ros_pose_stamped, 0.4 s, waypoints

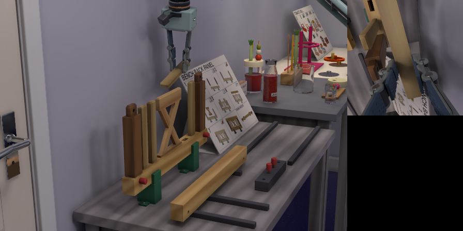R 677 -51 1074, 10 -15 -98, 98 17 8, 27. Base. Camera -190 1494 1419, 48 -83 -28, -87 -50 -2
pose: {position: {x: 0.6770, y: -0.0514, z: 1.0737}, orientation: {x: 0.643, y: 0.760, z: -0.024, w: 0.089}}
gripper: {position: 0.0265}
base: {forward: 0.0000, left: 0.0000, turn_left: 0.000}

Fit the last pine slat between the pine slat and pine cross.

pose: {position: {x: 0.6221, y: -0.0560, z: 1.1113}, orientation: {x: 0.527, y: 0.805, z: -0.058, w: 0.266}}
gripper: {position: 0.0000}
base: {forward: 0.0002, left: 0.0000, turn_left: 0.000}
